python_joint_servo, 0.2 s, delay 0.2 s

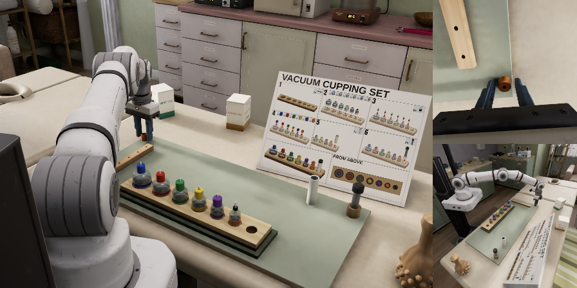R joints -15 78 36 0 66 36, 789 190 35, 0 0 -100, 36 93 0, 36. Torso joints 518. Base. Camera -394 -309 698, 86 18 -48, 21 -98 1
arm.servo_j([-0.256, 1.364, 0.622, 0.000, 1.155, 0.624])
arm.gripper.move(0.036)
torso.move(0.518)
base.move(0.000, 0.000, 0.000)

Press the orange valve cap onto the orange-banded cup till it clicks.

arm.servo_j([-0.256, 1.362, 0.627, 0.000, 1.152, 0.625])
arm.gripper.move(0.002)
